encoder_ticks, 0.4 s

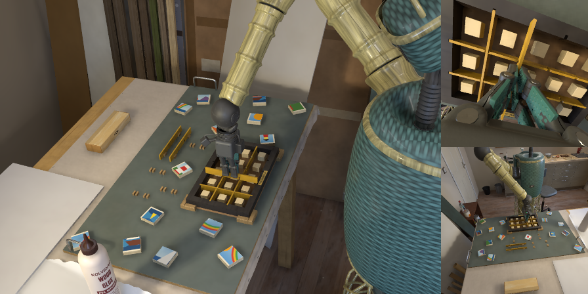R joints 134 26 32 126 -69 -43 69, 584 -130 996, 0 0 -100, 2 -100 0, 3. Torso joints 716. Base. Camera 86 961 2073, 34 -70 -63, -92 -38 -8
3568,2345,2410,3476,1259,1554,2829,3,716,0,0,2048

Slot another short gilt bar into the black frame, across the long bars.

3570,2348,2405,3480,1255,1557,2828,0,716,0,0,2048
